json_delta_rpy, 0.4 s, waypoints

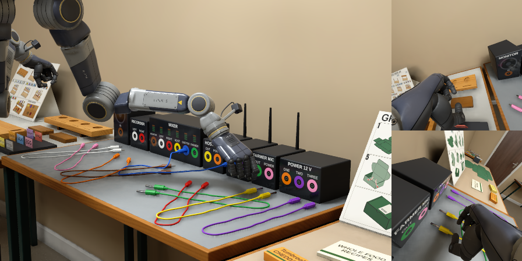R 446 -542 43, 22 -1 -97, -4 -100 0, 12, tips 17 28 106, 18 66 108, 6 44 74, -10 40 66, -22 40 59. L 356 419 213, 21 -13 -97, -92 -36 -15, 12, tips 17 -28 106, 17 -66 108, 6 -43 74, -10 -40 66, -21 -39 60. Base. Camera -678 -1670 504, 63 75 -20, 76 -64 0

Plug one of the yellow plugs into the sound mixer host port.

{"right": {"position": {"x": 22.4, "y": -1.6, "z": -44.0}, "rotation": {"roll": -0.3, "pitch": 0.6, "yaw": 1.6}, "thumb": {"thumb_x": -0.2, "thumb_y": 0.7, "thumb_z": 0.0}, "middle": {"middle_x": 0.0, "middle_y": -0.2, "middle_z": 0.0}, "ring": {"ring_x": 0.0, "ring_y": 0.0, "ring_z": -0.2}, "little": {"little_x": 0.4, "little_y": 0.0, "little_z": -0.2}}, "left": {"position": {"x": 0.2, "y": -0.2, "z": 0.0}, "grip": 0.13, "thumb": {"thumb_x": 0.0, "thumb_y": 0.2, "thumb_z": 0.1}, "index": {"index_x": -0.1, "index_y": -0.1, "index_z": 0.1}, "middle": {"middle_x": 0.0, "middle_y": 0.0, "middle_z": 0.7}, "ring": {"ring_x": 0.0, "ring_y": 0.0, "ring_z": -0.7}, "little": {"little_x": 0.4, "little_y": 0.5, "little_z": -0.6}}, "base": {"forward": 0.1, "left": 0.0, "turn_left": 0.0}}
